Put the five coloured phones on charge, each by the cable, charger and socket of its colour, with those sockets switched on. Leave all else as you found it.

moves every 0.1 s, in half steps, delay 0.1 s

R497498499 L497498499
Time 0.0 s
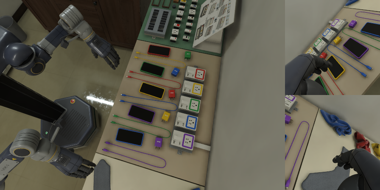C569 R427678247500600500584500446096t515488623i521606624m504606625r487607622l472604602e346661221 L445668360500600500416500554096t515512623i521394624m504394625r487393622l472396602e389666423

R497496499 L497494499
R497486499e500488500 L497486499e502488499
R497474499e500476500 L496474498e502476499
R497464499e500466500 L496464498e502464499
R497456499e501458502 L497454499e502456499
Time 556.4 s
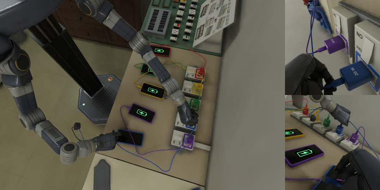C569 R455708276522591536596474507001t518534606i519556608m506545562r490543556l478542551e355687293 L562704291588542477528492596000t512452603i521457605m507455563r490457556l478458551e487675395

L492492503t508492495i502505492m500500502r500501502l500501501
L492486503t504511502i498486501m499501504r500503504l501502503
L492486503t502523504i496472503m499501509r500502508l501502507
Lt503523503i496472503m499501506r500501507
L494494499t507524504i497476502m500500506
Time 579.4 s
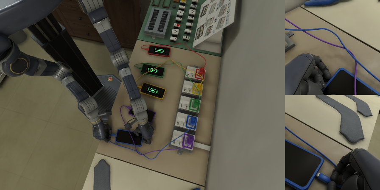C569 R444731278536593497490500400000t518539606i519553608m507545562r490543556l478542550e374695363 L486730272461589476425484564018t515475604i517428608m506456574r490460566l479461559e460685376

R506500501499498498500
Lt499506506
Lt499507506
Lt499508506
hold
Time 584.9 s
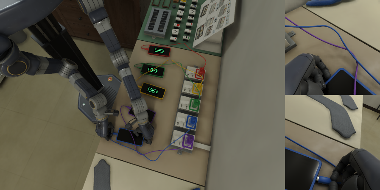C569 R446731279530595491469501405000t516539606i519553608m507545562r490543556l478542550e384692366 L487730272462589476424485563022t518479605i517428607m506456574r490460566l479461559e460685376

hold
hold
R517496503498498497500 Li504520491
hold
hold
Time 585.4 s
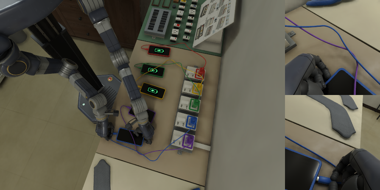C569 R446731279531595491469501405000t516539606i519553608m507545562r490543556l478542550e384692366 L487730272462589476424485563022t518478605i517428607m506456574r490460566l479461559e460685376

Lt495500501
R514496503 L477526509
R511496502 L480526509t494500501
R508496502 L481524508
R507496503 L484524509
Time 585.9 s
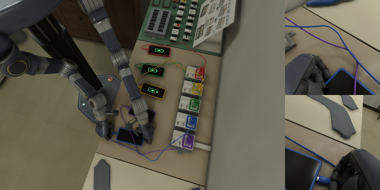C569 R446731280531595491469501405000t516539606i519553608m507545562r490543556l478542550e383692366 L487730272461589476424484563022t518479605i517428607m506456574r490460566l479461559e460685376

R504496502 L484524509
R504498502 L484524509i503519492
R507498503
R507496503 Lt494500501i503515493
Li503514493
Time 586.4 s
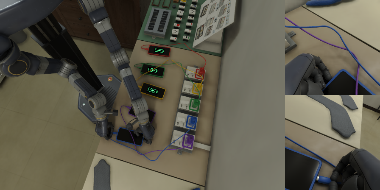C569 R446731280531595491469501405000t516539606i519553608m507545562r490543556l478542550e382692366 L488730272461589476424484563020t518479605i517432606m506456574r490460566l479461559e460684375

Li503514494
R498500501500500500500 L500500500500500500500i502513494
Lt493500501
L494502502i501508496
Lt498500501i498492504
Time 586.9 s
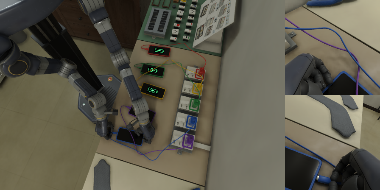C569 R446731281531595491470501405000t517539606i519553608m507545562r490543556l478542550e382692366 L488729272461589476424484563013t512478605i519444601m506456574r490460566l479461559e460684375

Lt500501501i497486506
Rt505523483 Lt501502501i498487505
Rt504519487i504481486 Lt502502501i498490503
R502498499t503515491i503484490m500501498r500501498l500501499 L492514506t502502501i499493502
R506496498499500498500t503513493i503487492r500501499 L485528510503502501500t502502502i499498501
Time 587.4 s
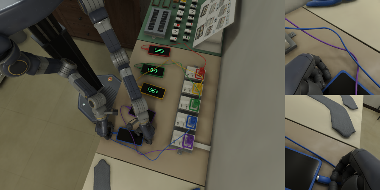C569 R446731280531595491470501405000t517539606i519553608m507545562r490543556l478542550e382692366 L488729272461589476424484563021t514478605i517428607m506456574r490460566l479461559e460684375

R507496500t503515491i503485490m500500499 L484532511506504501500t502502502
R508498502498498497500t504518488i504483487m500499501r500500501l500500501 Li500502500
Rt504520486i504480485 L489530505t500505502
Rt505522484i505479483l501499501 L489528505
Rt505524482i506477481m500500501 Lt498505503
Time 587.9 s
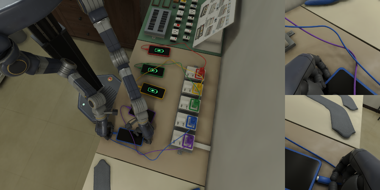C569 R446731280532594490470500405000t516539606i519553608m507545562r490543555l477543550e382692366 L487730273461589477425484564020t518477604i516427608m506456574r490460566l479461559e460684375

hold
Lt497505502
Li500502499
R506498501 Lt496506502
hold
